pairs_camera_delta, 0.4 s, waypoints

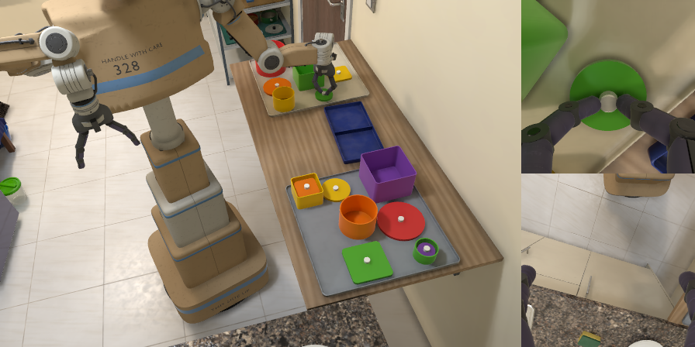R -391 -55 1147, 9 66 74, 87 -41 26, 126, tips 0 -74 146, 0 74 147. L 263 -341 1844, 10 65 75, 82 37 -43, 13, tips 0 15 145, 0 -14 145. Base. Camera 2095, -9 -67 -74

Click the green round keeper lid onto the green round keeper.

R: position x=-1 y=+0 z=+0 | L: position x=-4 y=+4 z=-70 rotation rx=+3.5 ry=+8.7 rz=+6.3 grip=-13 thumb thumb_x=+0 thumb_y=-8 thumb_z=-3 index index_x=+0 index_y=+13 index_z=-5 | base forward=+1 left=+0 turn_left=+0.0
